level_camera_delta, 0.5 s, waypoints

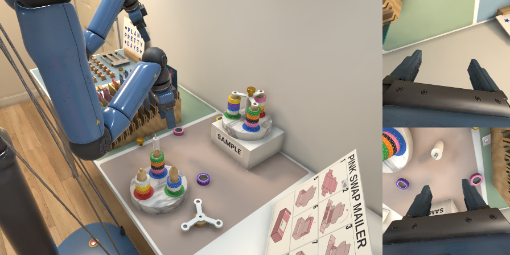R -75 567 833, 14 99 2, -41 4 91, 62. L -202 408 1288, 28 89 36, -26 -29 92, 94. Base. Camera 1573, 1 58 81, 100 -1 0

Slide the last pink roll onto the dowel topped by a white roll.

R524537591496472515503 L500500500 B500500500
